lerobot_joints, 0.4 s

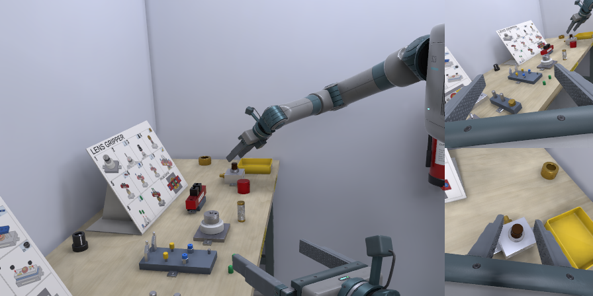R joints 47 59 -63 108 18 -84 -90, 669 -498 107, 57 -48 -67, -65 -76 0, 56. L joints 4 39 22 88 -63 77 -78, 578 428 200, 56 -83 -7, -83 -55 -11, 128. Torso joints 778. Base. Camera 615 1040 551, 7 -96 -26, -100 -6 -5
{"right_j1.pos": 46.8, "right_j2.pos": 58.7, "right_j3.pos": -62.6, "right_j4.pos": 108.2, "right_j5.pos": 18.4, "right_j6.pos": -83.9, "right_j7.pos": -90.4, "right_grip.pos": 44, "left_j1.pos": 4.3, "left_j2.pos": 38.7, "left_j3.pos": 22.1, "left_j4.pos": 88.4, "left_j5.pos": -63.2, "left_j6.pos": 76.8, "left_j7.pos": -78.5, "left_grip.pos": 100, "t1.pos": 778.3, "forward.pos": 0.0, "left.pos": 0.0, "turn_left.pos": 0.0}

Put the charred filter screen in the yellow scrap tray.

{"right_j1.pos": 46.4, "right_j2.pos": 58.4, "right_j3.pos": -62.8, "right_j4.pos": 107.7, "right_j5.pos": 17.6, "right_j6.pos": -83.6, "right_j7.pos": -90.0, "right_grip.pos": 36, "left_j1.pos": 4.3, "left_j2.pos": 38.7, "left_j3.pos": 22.1, "left_j4.pos": 88.4, "left_j5.pos": -63.2, "left_j6.pos": 76.8, "left_j7.pos": -78.5, "left_grip.pos": 100, "t1.pos": 778.3, "forward.pos": 0.0, "left.pos": 0.0, "turn_left.pos": 0.0}
